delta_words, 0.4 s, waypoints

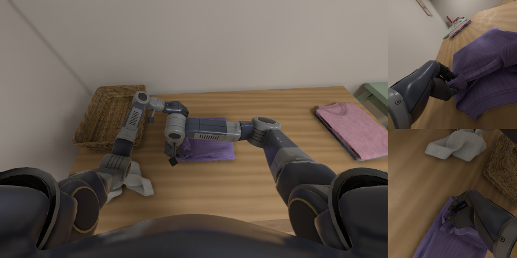R -61 588 222, 47 88 3, -88 47 2, 5, tips 16 39 123, 21 59 125, 4 60 124, -13 59 121, -28 61 109. L -64 588 431, 34 94 3, -93 34 -16, 13, tips 15 -33 124, 21 -61 125, 4 -62 125, -12 -62 121, -27 -63 109. Base. Head 0 58. Camera 1443, 0 85 53, 100 0 0

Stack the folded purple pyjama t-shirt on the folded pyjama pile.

R left 8 open 24t499486502i500509501m500509501r500511500l500511500 L left 8 near 1 tipaway 0 open 15t500509500i500492500m500492500r500492500l500491500 B500500500
